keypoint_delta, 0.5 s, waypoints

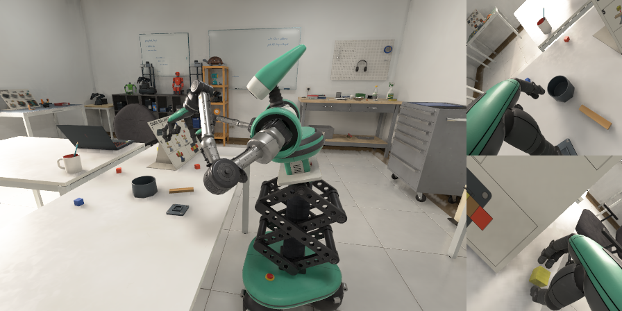R -241 474 1675, 0 100 0, -100 0 1, 37, tips 15 21 124, 24 73 125, 6 73 125, -10 40 66, -21 39 59. L -207 236 899, 0 100 0, 97 0 -24, 96, tips 15 12 123, 23 -105 124, 6 -106 125, -10 -40 67, -21 -39 60. Base. Camera 497, 0 32 95, 100 0 0

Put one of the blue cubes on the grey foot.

R500500500485501500514501500t500506500i500490500m500491500r500500500l500500500 L430551480465499499533499502t500481501i501520501m500518500r500500500l499500501
